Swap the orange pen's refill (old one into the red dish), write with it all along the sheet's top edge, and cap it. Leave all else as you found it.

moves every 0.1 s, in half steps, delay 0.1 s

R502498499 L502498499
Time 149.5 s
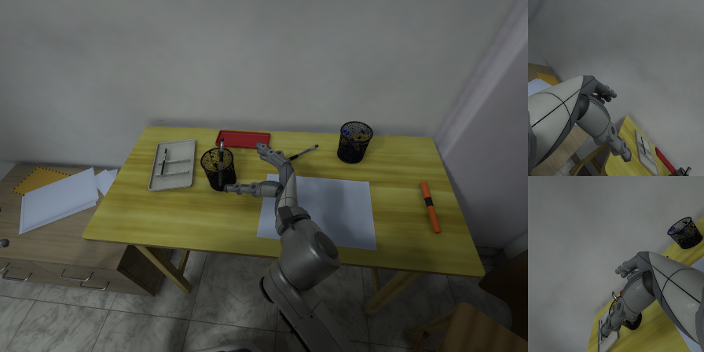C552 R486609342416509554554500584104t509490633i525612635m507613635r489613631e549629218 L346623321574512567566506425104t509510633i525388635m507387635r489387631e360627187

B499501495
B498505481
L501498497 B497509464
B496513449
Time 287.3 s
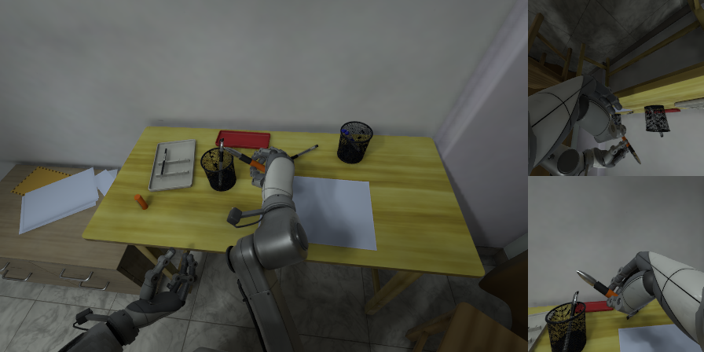C552 R491620355458553573548444568009t516533635i525559635m505559634r488569632e516652227 L445645309535471589447416493030t515473634i526427635m506426635r489457571e361641196

R518498495503512505500e487502491 L523460521529524498500
R508498497e495500496 L522462519529526498500
L522462516531526499500
L520464513529526500500
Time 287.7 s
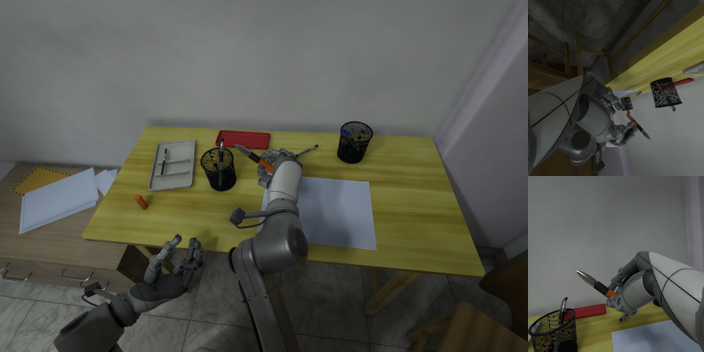C552 R495620355462551578554444563009t516533635i525559635m505559634r488569632e513652225 L451636313549452573443419486030t515473634i526427635m506426635r489457571e354643209

L522464512528526503500
L521464510528526503500
L521466510529526505500
L520468509528526506500
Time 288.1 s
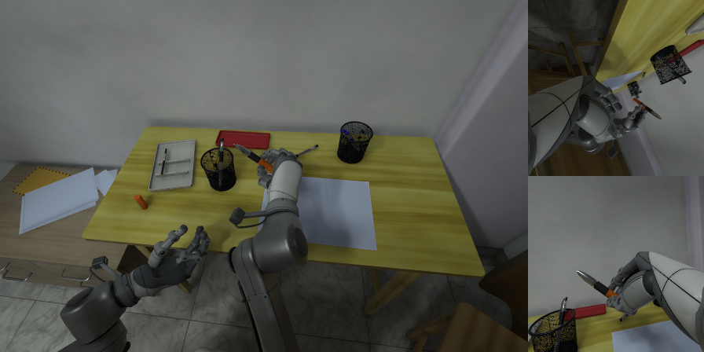C552 R495620355462551578554444563009t516533635i525559635m505559634r488569632e513652225 L456628315562440551441422480030t515473634i526427635m506426635r489457571e346643225

L520470509529524508500
L517472508529524508500
L517472508528524510500
L517474508528524510500
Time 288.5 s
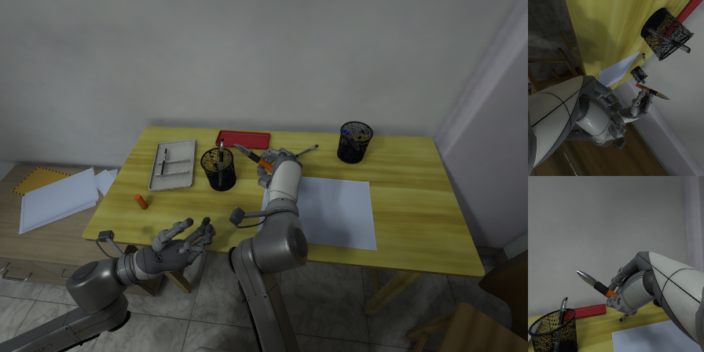C552 R495620355462551578554444563009t516533635i525559635m505559634r488569632e513652225 L460621316572436525441423474030t515473634i526427635m506426635r489457571e340640243

L517476508528524513500
L515478509528524513500
L514480510529522515500
L513480509530520517500
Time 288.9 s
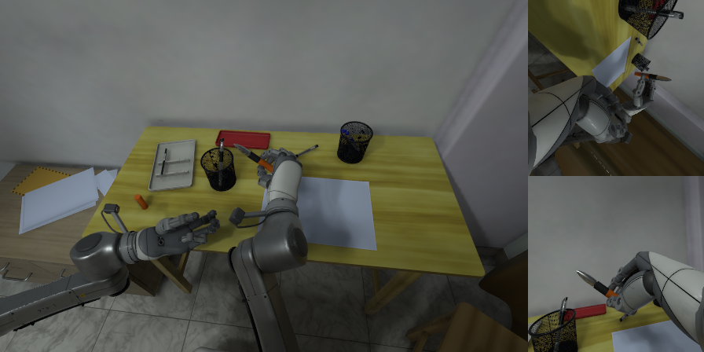C552 R495620355462551578554444563009t516533635i525559635m505559634r488569632e513652225 L464617317580440499443424468030t515473634i526427635m506426635r489457571e335633263

L512480511528520518500
L511482514528520518500e487434594
L511484514529518519500
L510484515528516522500
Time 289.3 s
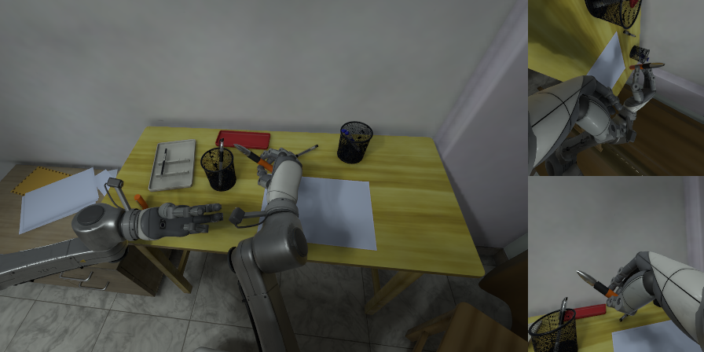C552 R495620355462551578554444563009t516533635i525559635m505559634r488569632e513652225 L467614319585454476448425460030t515473634i526427635m506426635r489457571e332621282

L508484516528516522500
L507484519528514522500
L507486522528512522500
L506486525530510524500
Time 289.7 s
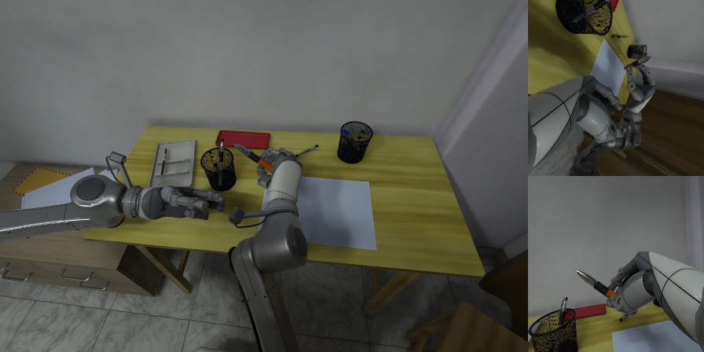C552 R495620355462551578554444563009t516533635i525559635m505559634r488569632e513652225 L468612322588474459455426450030t515473634i526427635m506426635r489457571e331605299

L505484526530510524500
L504484528530508524500
L503484531531506525500
L503482531529504527500
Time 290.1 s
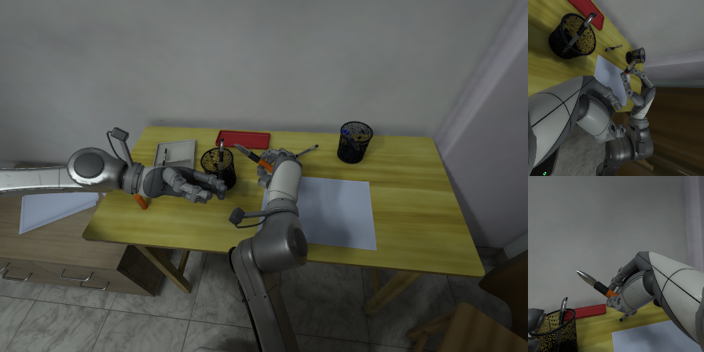C552 R495620355462551578554444563009t516533635i525559635m505559634r488569632e513652225 L469610328587499451463432437030t515473634i526426635m506426635r489457571e333585312

L503480534529504527500
L502478537531502525500
L500476538531500525500
L499472539531498525500
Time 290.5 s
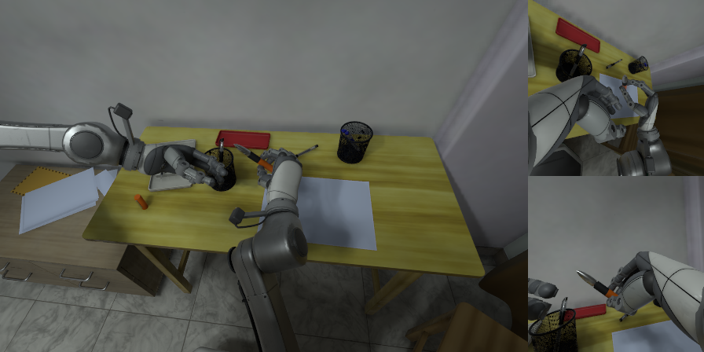C552 R495620355462551578554444563009t516533635i525559635m505559634r488569632e513652225 L469608336584526452474441423030t515473634i526426635m506426635r489457571e338561322

L498470542530496524500e557358518
L499468543530494524500e566354510
L499464543531492525500e571360499
L498460544531490525500e561386492
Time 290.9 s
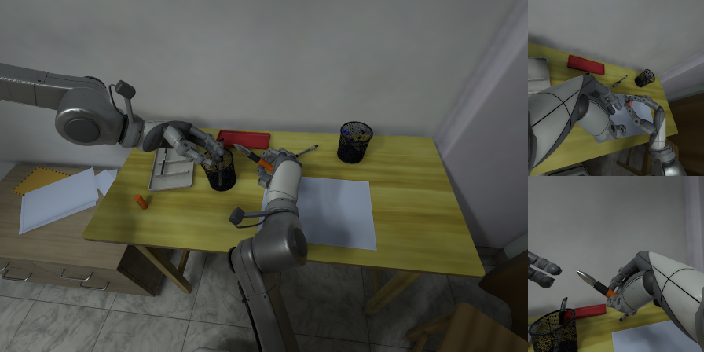C552 R495620355462551578554444563009t516533635i525559635m505559634r488569632e513652225 L468603346579549463486456411030t515473634i526426635m506426635r489457571e349531326

L497460543531490523500e541428490
L499466539529490519500
L506472534525490517500
L517490522518492512500
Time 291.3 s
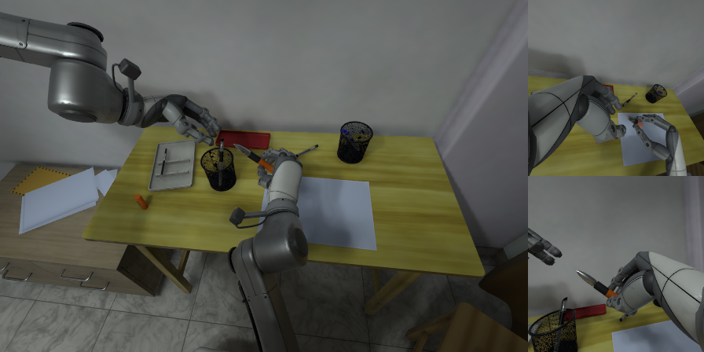C552 R495620355462551578554444563009t516533635i525559635m505559634r488569632e513652225 L467596357573566481498475403030t515473634i526426635m506426635r489457571e357514324

L527506509512494507500
L529520498
L526524493
L516514495
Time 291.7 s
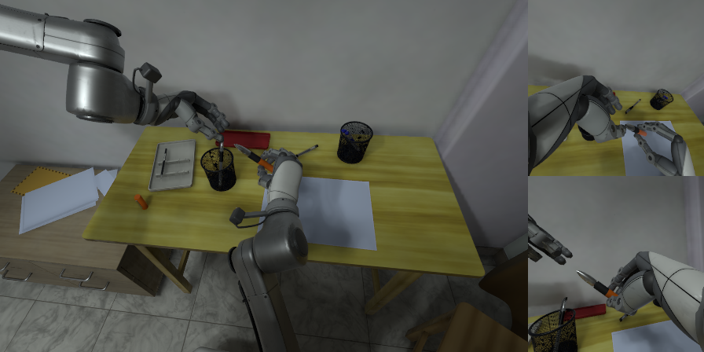C552 R495620355462551578554444563009t516533635i525559635m505559634r488569632e513652225 L472598359570570488502481402030t515473634i526426635m507426635r489457571e363516326

hold
hold
hold
hold
L503504498
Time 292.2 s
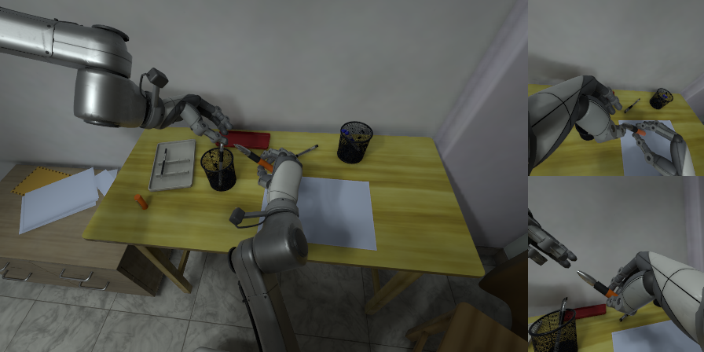C552 R495620355462551578554444563009t516533635i525559635m505559634r488569632e513652225 L474599359570570488502481402030t515473634i526426635m506426635r489457571e365518328

L507508496501500502500
hold
hold
hold
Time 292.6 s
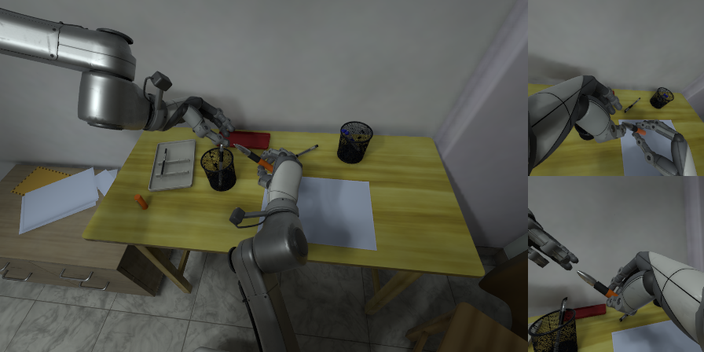C552 R495620355462551578554444563009t516533635i525559635m505559634r488569632e513652225 L474601359570571488502482402030t515473634i526426635m506426635r489457571e366519328

L501498497
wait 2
L502498496
hold
L501498497
hold
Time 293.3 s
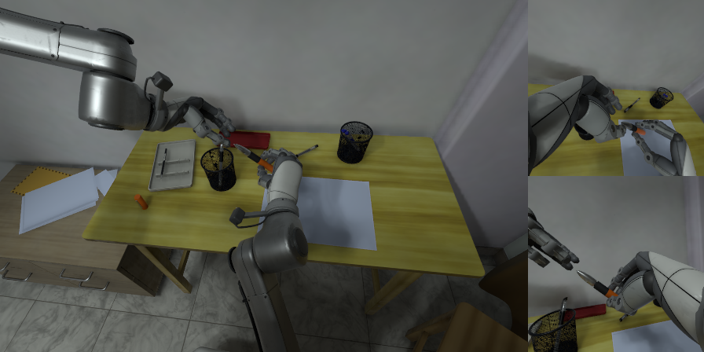C552 R495620355462551578554444563009t516533635i525559635m505559634r488569632e513652225 L475601359570571488502482402030t515473634i526426635m506426635r489457571e366519328

hold
L501500497i500499500
L504504495501498497500t501492499i499503500m500504499r500500499
L507512493t500499500i500501500m500501500r500500501
L510518494501498497500t500496500i500502500m500502500
L512520492502496496500t501486496i499507498m500507498r500499498
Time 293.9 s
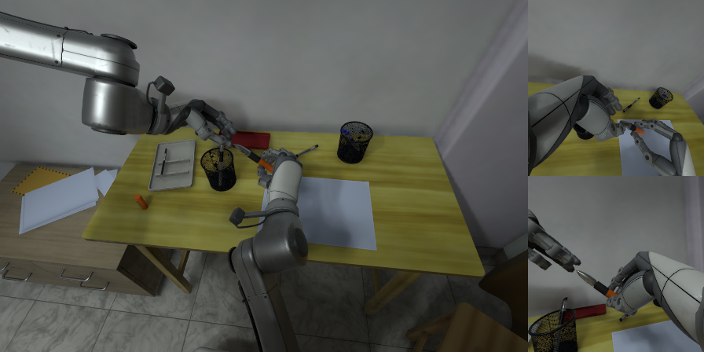C552 R495620355462551578554444563009t516533635i525559635m505559634r488569632e513652225 L476603358571570489503482402025t515469634i525428635m506428635r489457571e366521329

L516520492t500498500i500501500m500501500r500499500
L519522493502498499500t499505501m500498501e522524512
L520520494502498499500r500500501e524520511
L518518495
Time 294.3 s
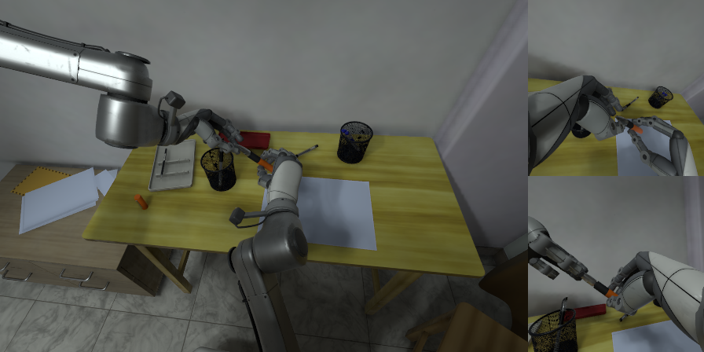C552 R495620355462551578554444563009t516533635i525559635m505559634r488569632e513652225 L479607357572569491504483402022t516467634i525430635m507429635r489456571e369527332

L518514495
L512510497
L507506496
hold
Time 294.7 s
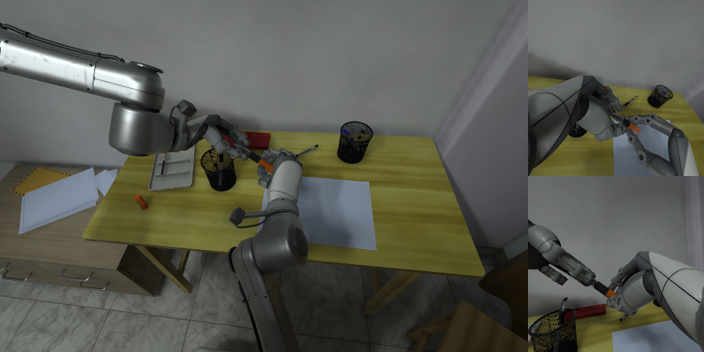C552 R495620355462551578554444563009t516533635i525559635m505559634r488569632e513652225 L483610357572569492505483402025t515470634i525429635m507428635r489456571e372530333

hold
L499498498
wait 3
Lt501496500i500502500m500504500
Lt501495500i500504500m500505500
Lt501495500m500505500
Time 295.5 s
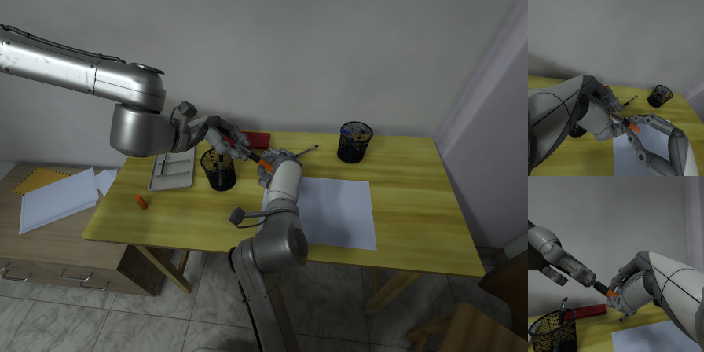C552 R495620355462551578554444563009t516533635i525559635m505559634r488569632e513652225 L483611357572569492505483402023t515469634i525429635m507429635r489456571e373531333

Lt501496500i500504500m500505500
Lt501496500i500504500m500505500
Lt501496500i500504500m500505500
Lt501496500i500504500m500505500
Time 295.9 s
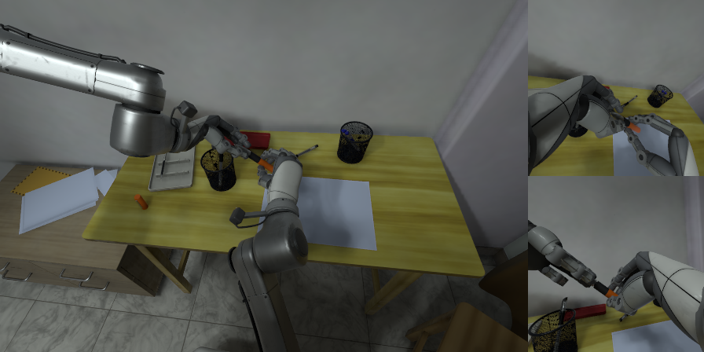C552 R495620355462551578554444563009t516533635i525559635m505559634r488569632e513652225 L483611357572569492505483402011t516463634i525435635m507436636r489456571e373531333

Lt500501500i500504500m500501499
Li500505500m500500499
Li500505500
Lt501491498i499501499m500504499
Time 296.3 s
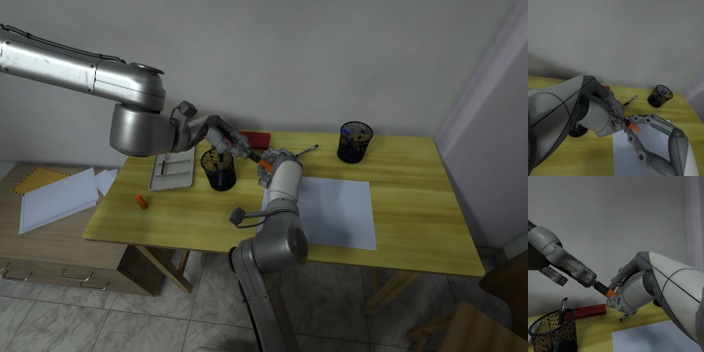C552 R495620355462551578554444563009t516533635i525559635m505559634r488569632e513652225 L483611357572569492505483402009t516464635i526439636m507438635r489456571e373531333

L501498497497498499500t502485496i499503498m500507498r500500497
L501498497485486503500t501486496m500506498
L499498498469470503500t501487496i499505498m500507497r500500497
L500498500449452506500t501487496i499506498m499508497r500500497
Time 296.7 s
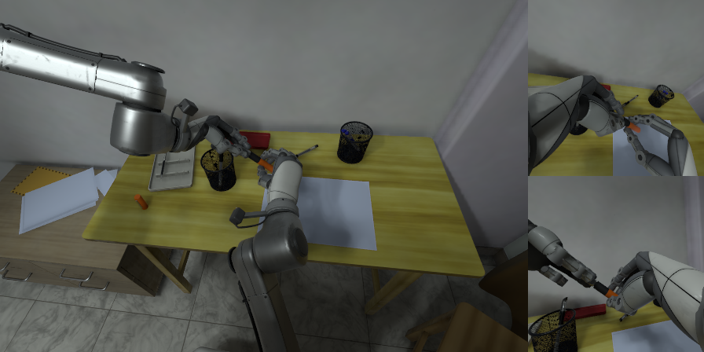C552 R495620355462551578554444563009t516533635i525559635m505558634r488569632e513652225 L483611356572569492509479403005t517460634i526439635m507439636r489456569e374530333

L502498499433438507500t501485495m499509496r500500497
L502498499427432509500t501483494i498507497m499510495r500500497
L501498497424430508500t501483494i498507497r500499497
L499498498424430508500t501483494r500499497
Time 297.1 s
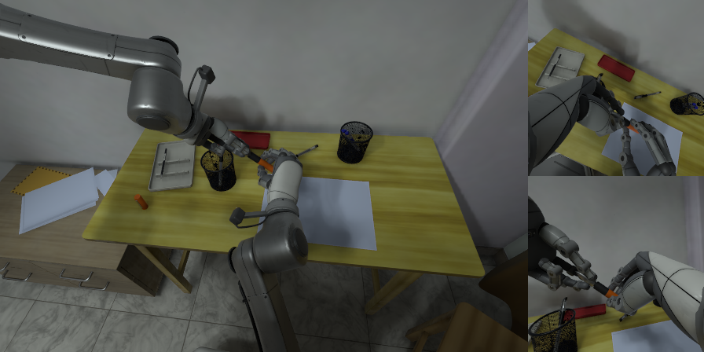C552 R495620355462551578554444563009t516533635i525559635m505559634r488569632e513652225 L483611357572569492547443433004t517460634i526441635m506439636r489456565e380528334

L499498498424430508500t501483493r500499497
L499500498424430508500t501483494
L499500498426430507500t501483494r500499498
L499500498426430507500t501483494m500510495
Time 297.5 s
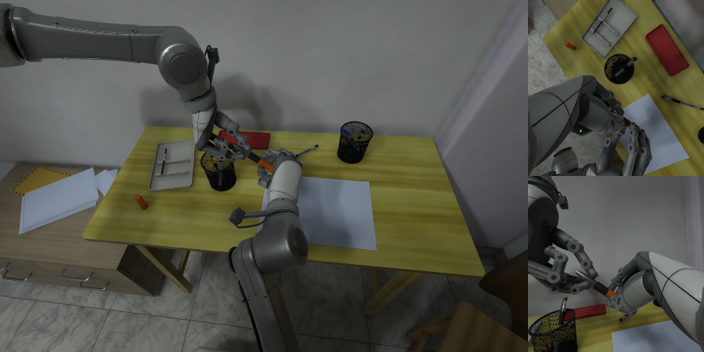C552 R495620355462551578554444563009t516533635i525559635m505559634r488569632e513652225 L483611357572569492569428504003t517460634i525441635m506439635r489455561e386537336

L499498498426430507500t501483494r500499499
L499498498426430507500t501483494
L498500497426430507500t501483494
L496500498426430507500t501483494e490564499
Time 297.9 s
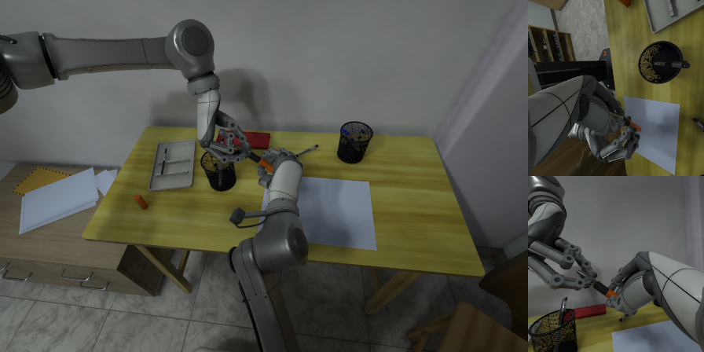C552 R495620355462551578554444563009t516533635i525559635m505559634r488569632e513652225 L483611357572569492552454572004t517460634i526441635m506439635r489454560e389549337

L496500498426430507500t501483494i498506498
L499500498426430507500t501483494
L498500497428430506500t500484494
L498500497428428506500t500484494
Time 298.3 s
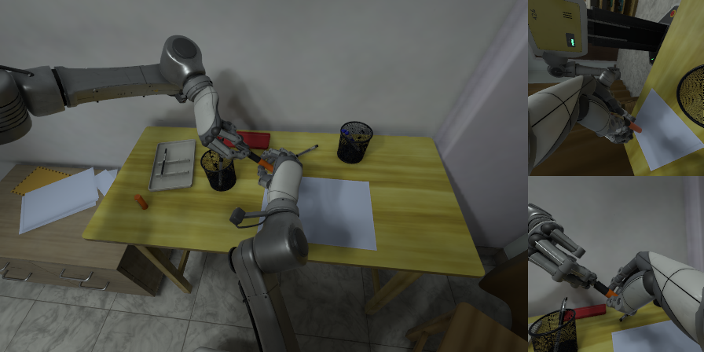C552 R495620355462551578554444563009t516533635i525559635m505559634r488569632e513652224 L483611357572569491507506600004t517460634i525440635m506439635r489454560e385562337

L498500497426428507500t500484494e429554482
L498500497425428505500t500484494
L498500497425428505500t500484494
L498498497426428507500t500484494
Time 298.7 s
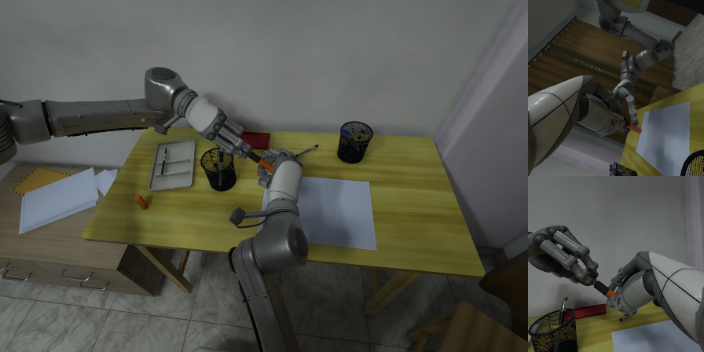C552 R495620355462551578554444563009t516533635i525559635m505559634r488569632e513652225 L483611357572569491457554572004t517460634i525440635m506439635r489454560e370573333

L500498496428428506500t500484494
L500498496428428506500t500484494
L500498496426428507500t500484494
L501498497427428509500t500484494
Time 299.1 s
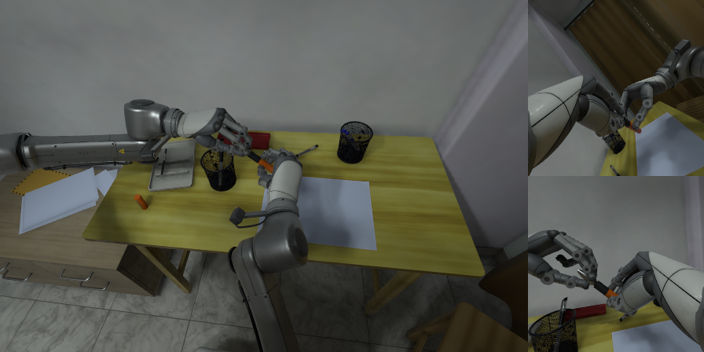C552 R495620355462551578554444563009t516533635i525559635m505558634r488569632e513652225 L482611357572569491432573505004t517460634i525440635m506439635r489454560e354582326

L501498497427428509500t500483494
L501498494427428509500t500483494
L501498494427428509500t500483494
L502496496428428510500t500483494i499506498e537544495
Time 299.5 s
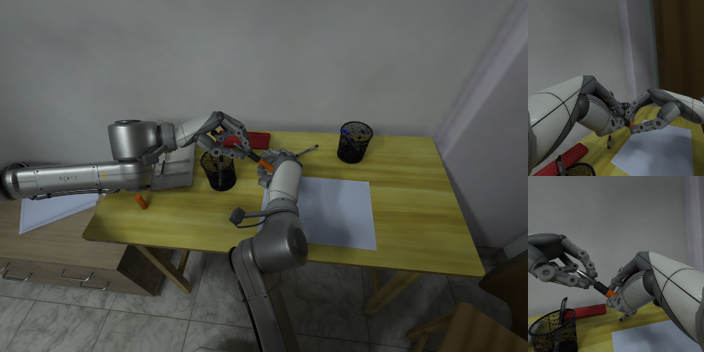C552 R495620355462551578554444563009t516533635i525559635m505558634r488569632e513652225 L482611357572568490444550434004t517460634i525440635m506439635r489454560e349594318

L502496496428428510500t499483494m500511495
L501496497428428510500t499483494e565508523
L501496497428428510500t499484494
L501496497427428512500t499484494m499511494
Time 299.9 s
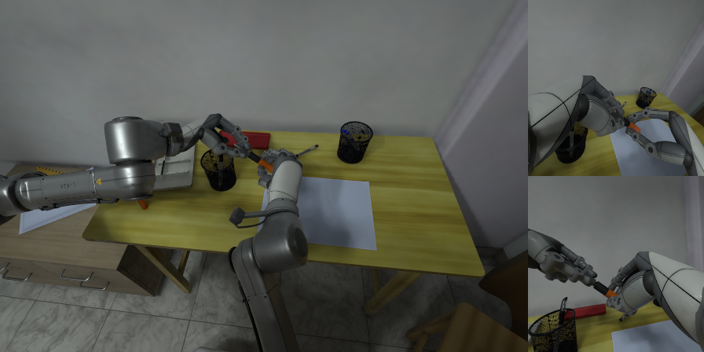C552 R495620355462551578554444563009t516533635i525559635m505559634r488569632e513652225 L482611357573568491488500401004t517460634i525440635m507439635r489454560e358601319

L502496496431434511500t499484494e582482531
L502494496458460508500t499484494
L500494496485484507500t499483494
L498496497t499484494
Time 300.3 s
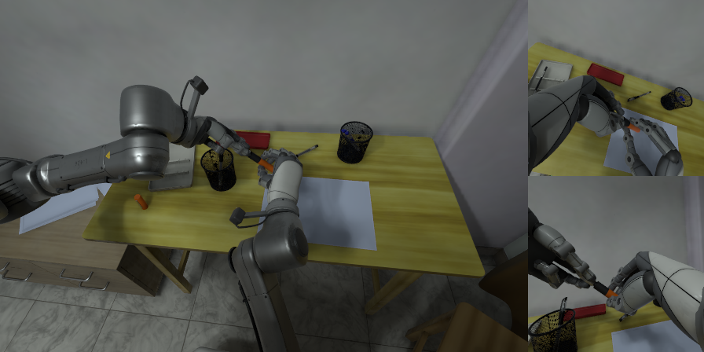C552 R495620355462551578554444563009t516533635i525559635m505559634r488569632e513652225 L483611357573568491530456415004t517460634i525441635m507439635r489454560e373599324

R499498498 Lt499484494
Lt499484494
Lt499484494
Lt499484494
L500496500t499484494
